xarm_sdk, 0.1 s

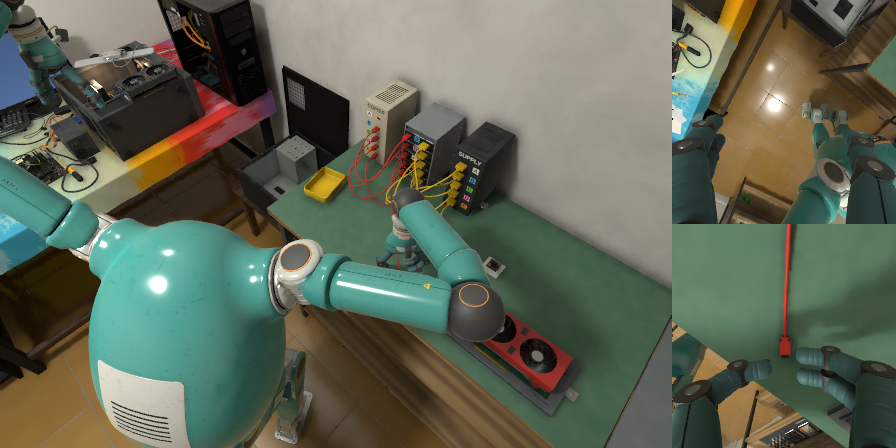R 273 -419 847, -11 -4 -99, 35 -94 0, 23, tips 0 -20 129, 12 19 130, -12 20 130. L 328 389 1221, 0 0 -100, 0 -100 0, 126, tips 0 75 145, 12 -74 147, -12 -74 147. Base. Camera -270 -421 1722, 59 19 -79, 25 -97 -4
right.set_servo_cartesian([273.1, -419.4, 847.1, 180.0, 6.7, 20.3])
right.set_gripper_position(155)
right.move_thumb(0.0, -20.4, 128.5)
right.move_index(11.5, 19.5, 130.1)
right.move_middle(-11.5, 19.9, 129.8)
left.set_servo_cartesian([328.2, 389.2, 1221.1, 180.0, -0.1, 0.0])
left.set_gripper_position(850)
left.move_thumb(0.0, 75.1, 145.4)
left.move_index(11.5, -74.1, 146.5)
left.move_middle(-11.5, -74.1, 146.5)
base.move(0.0, 0.0, 0.0)

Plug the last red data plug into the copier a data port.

right.set_servo_cartesian([271.8, -419.2, 829.1, 179.9, 6.5, 20.3])
right.set_gripper_position(175)
right.move_thumb(0.0, -21.7, 129.1)
right.move_index(11.5, 20.7, 130.7)
right.move_middle(-11.5, 21.2, 130.4)
left.set_servo_cartesian([328.9, 389.2, 1220.7, 180.0, 0.0, 0.0])
base.move(0.1, 0.0, 0.0)
